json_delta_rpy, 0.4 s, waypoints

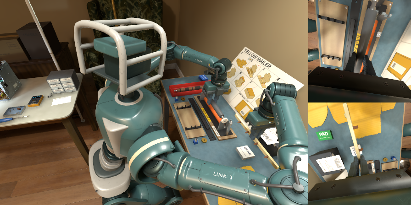R 445 -238 157, 1 -1 -100, -98 21 -1, 7. L 467 38 107, -1 1 -100, 98 -21 -1, 23. Base. Camera -46 -460 679, 26 71 -66, 93 -37 -3

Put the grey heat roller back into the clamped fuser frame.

{"right": {"position": {"x": -0.2, "y": 0.0, "z": 0.3}, "rotation": {"roll": 0.1, "pitch": 0.0, "yaw": 0.0}, "grip": 0.00}, "left": {"position": {"x": 22.9, "y": -4.1, "z": -13.8}, "rotation": {"roll": 0.0, "pitch": -0.4, "yaw": 0.0}, "grip": 0.13}}
